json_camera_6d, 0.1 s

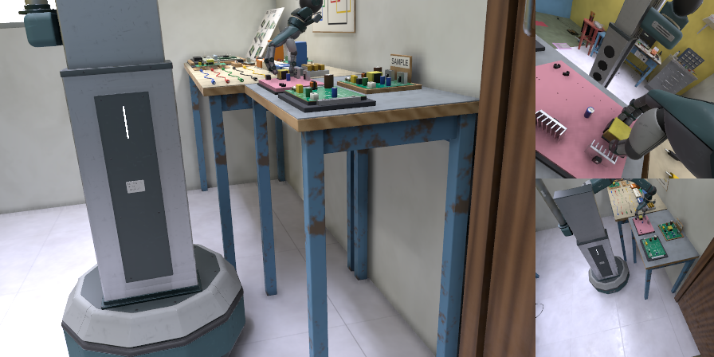R 49 -352 1530, 8 98 20, -98 12 -18, 37, tips 15 21 124, 24 73 126, 6 73 125. Base. Camera 993, -6 -95 -31
{"arm": {"position": [0.049, -0.352, 1.530], "rotation": [0.203, 0.179, -0.963, -0.976, 0.120, -0.183], "gripper": 0.037, "thumb": [0.015, 0.021, 0.124], "index": [0.024, 0.073, 0.126], "middle": [0.006, 0.073, 0.125]}, "base": [0.000, 0.000, 0.000]}

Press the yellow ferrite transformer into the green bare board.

{"arm": {"position": [0.049, -0.353, 1.530], "rotation": [0.202, 0.180, -0.963, -0.976, 0.120, -0.183], "gripper": 0.028, "thumb": [0.015, 0.026, 0.124], "index": [0.024, 0.067, 0.126], "middle": [0.006, 0.068, 0.125]}, "base": [0.000, 0.000, 0.000]}
